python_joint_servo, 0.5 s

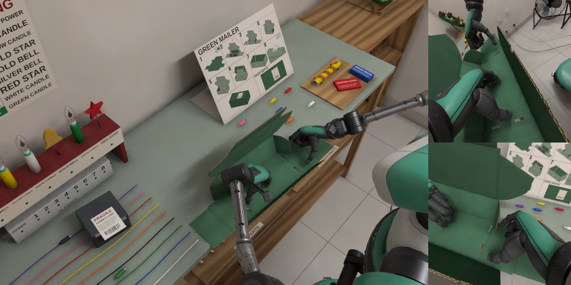R joints 53 101 -76 128 39 -22 90, 428 -319 34, 15 44 -88, 95 -31 1, 49, tips 15 2 124, 16 90 126, 6 44 75, -10 40 66, -22 39 59. L joints 66 8 -64 73 80 -71 -50, 481 -117 17, 1 -1 -100, 20 98 -1, 76, tips 15 -2 125, 21 -92 125, 4 -93 125, -12 -93 122, -28 -94 108. Torso joints 221. Base. Camera 221 587 1142, 33 -55 -76, -86 -51 0
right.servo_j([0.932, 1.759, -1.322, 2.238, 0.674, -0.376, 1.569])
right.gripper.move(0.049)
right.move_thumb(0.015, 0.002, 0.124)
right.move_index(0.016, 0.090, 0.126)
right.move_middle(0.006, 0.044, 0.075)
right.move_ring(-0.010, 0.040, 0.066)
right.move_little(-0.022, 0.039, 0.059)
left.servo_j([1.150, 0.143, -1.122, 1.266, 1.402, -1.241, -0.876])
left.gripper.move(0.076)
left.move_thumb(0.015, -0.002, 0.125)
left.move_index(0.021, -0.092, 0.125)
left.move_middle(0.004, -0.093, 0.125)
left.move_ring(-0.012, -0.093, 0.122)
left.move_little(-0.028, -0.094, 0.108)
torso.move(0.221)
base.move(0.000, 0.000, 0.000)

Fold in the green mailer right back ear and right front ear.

right.servo_j([1.061, 1.899, -1.531, 2.338, 0.566, -0.308, 1.617])
right.gripper.move(0.050)
right.move_index(0.015, 0.092, 0.126)
right.move_middle(0.006, 0.044, 0.074)
right.move_little(-0.021, 0.039, 0.059)
left.servo_j([1.143, 0.130, -1.135, 1.233, 1.395, -1.237, -0.885])
left.gripper.move(0.061)
left.move_thumb(0.018, -0.010, 0.125)
left.move_index(0.021, -0.093, 0.125)
left.move_middle(0.004, -0.099, 0.126)
torso.move(0.219)
